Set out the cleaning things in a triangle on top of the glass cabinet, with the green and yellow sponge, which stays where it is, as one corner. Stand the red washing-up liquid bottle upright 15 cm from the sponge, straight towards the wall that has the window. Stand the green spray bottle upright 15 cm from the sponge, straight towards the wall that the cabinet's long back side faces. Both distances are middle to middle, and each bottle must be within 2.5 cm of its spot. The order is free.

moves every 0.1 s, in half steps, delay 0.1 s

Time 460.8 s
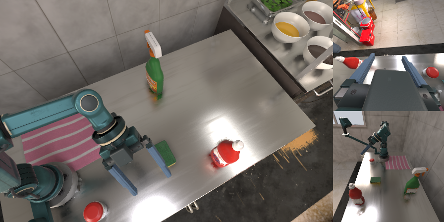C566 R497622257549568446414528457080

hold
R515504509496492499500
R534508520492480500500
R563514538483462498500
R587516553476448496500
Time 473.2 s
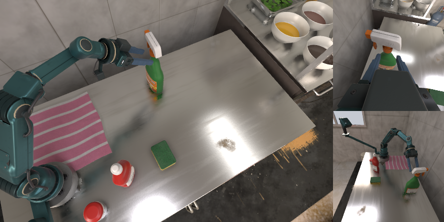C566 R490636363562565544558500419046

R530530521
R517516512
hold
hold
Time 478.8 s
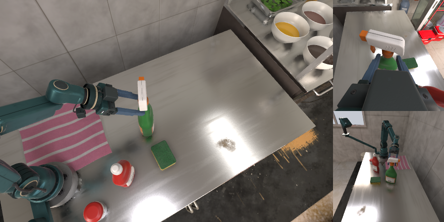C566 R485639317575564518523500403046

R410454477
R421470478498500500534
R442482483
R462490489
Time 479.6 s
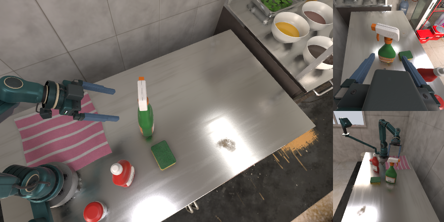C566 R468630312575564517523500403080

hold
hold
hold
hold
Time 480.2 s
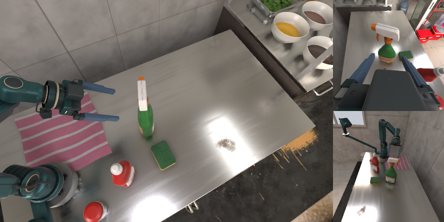C566 R468630312575564517523499403080

done
